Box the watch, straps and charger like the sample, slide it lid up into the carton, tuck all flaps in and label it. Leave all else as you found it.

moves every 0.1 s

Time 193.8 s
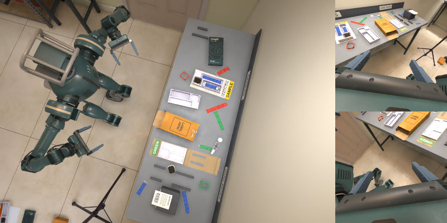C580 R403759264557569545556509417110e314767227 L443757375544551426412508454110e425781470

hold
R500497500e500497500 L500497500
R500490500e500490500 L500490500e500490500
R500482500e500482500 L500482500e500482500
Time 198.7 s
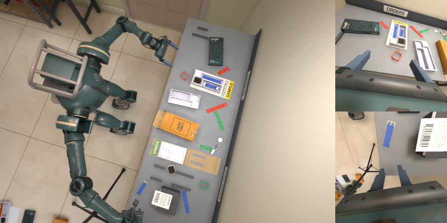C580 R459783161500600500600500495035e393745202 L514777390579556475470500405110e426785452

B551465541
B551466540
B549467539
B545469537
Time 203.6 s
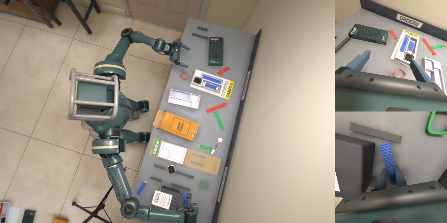C580 R527804164500600500598500517023e453753175 L534777389582556492491500400110e436785430

R500472530500493501500
R500481544500490500500e498493500
R499488552500489500500e500493501
R499492554501489500500
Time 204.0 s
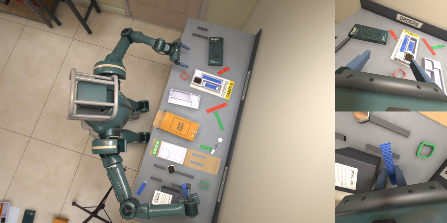C580 R527795180500600499596500529023e453750175 L534777389583556492491500400110e436784430

R499494555501489500500
R500495555501489500500
R499497556500489501500
R500497555500489501500
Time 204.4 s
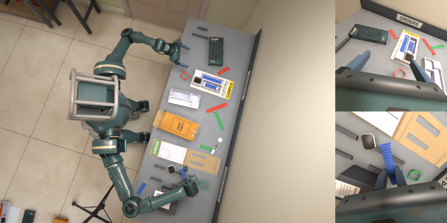C580 R527793203500600499590500544023e458749177 L534777389582556492491500400110e436785430

R499497556501488500500e518491512
R499498555501488500500
R499498555501488500500
R500499555501489500500
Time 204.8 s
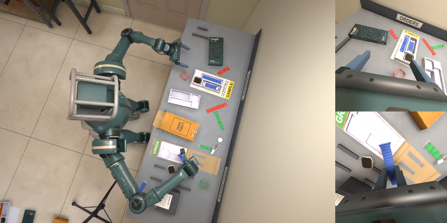C580 R527792227500600500580500559023e466746183 L534777389582556492491500400110e436785430

R499499555500489500500
R499500556500488500500
R499501555501488500500
R499501555501488500500e525493530
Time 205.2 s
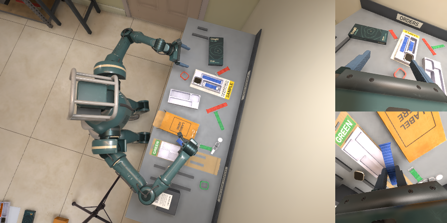C580 R527792250500600500569500572023e478744194 L534777389582556492491500400110e436785430

R499501555501489500500e525492534
R499501556500489500500
R499502555500489500500
R499502555501489500500
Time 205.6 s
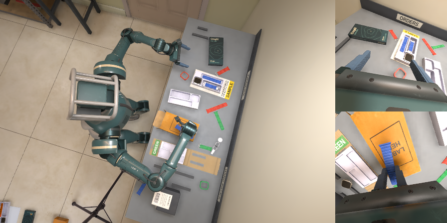C580 R527792270500600499558501581023e488741209 L534777389582556492491500400110e436784430

R499503555501489500500
R499504555501488500500
R499505554501488499500
R499506554501489499500
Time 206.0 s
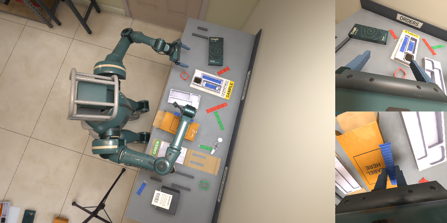C580 R527794297500600500541500591023e496742228 L534777389582556492491500400110e436784430

R499507554500489500500
R499508553500489500500
R499508545501491500500
R499506533501493500500
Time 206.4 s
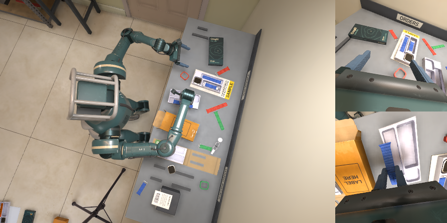C580 R527797318500600500527500596023e498745249 L534777389582556492491500400110e436784430

R500503518
hold
hold
hold
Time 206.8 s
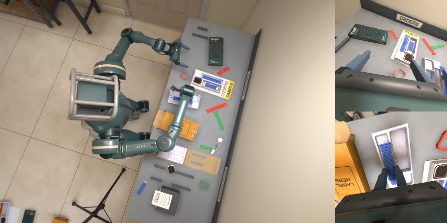C580 R527798323500600500524500597023e498745253 L534777389582556492491500400110e436784430

hold
R500500500
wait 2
R495507499499499499500
R490513498498498499500e500500496
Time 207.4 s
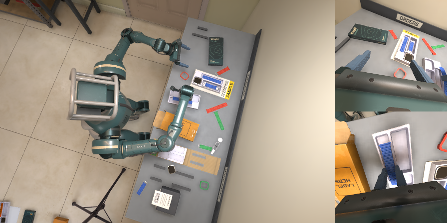C580 R526799323500600500524500597023e498746253 L534777389582556492491500400110e436784430

R491516498498499499500
R494514499
R497514500
R499513500500500500510
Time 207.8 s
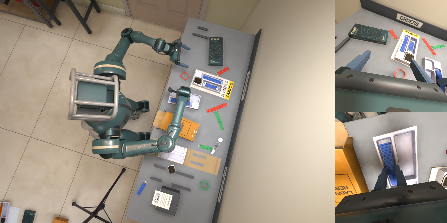C580 R523806322501600498523502597023e498747252 L534777389582556492491500400110e436785430

R500508500500500500509
hold
hold
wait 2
R500489500
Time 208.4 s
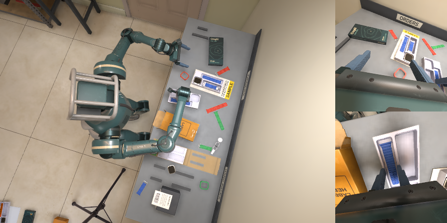C580 R523807322501600498523501597032e498748252 L534777389582556492491500400110e436785430

R501477499
R504468494501504501500
R507469486501509502500
R511477479501514503500
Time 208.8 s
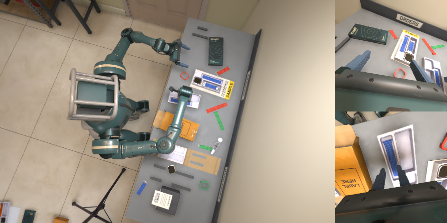C580 R525796319500600499529501596032e498743250 L534777389582556492491500400110e436785430

R514488474502517505500
R516495472502518505500
R516497472502518505500
R515498473503519504500
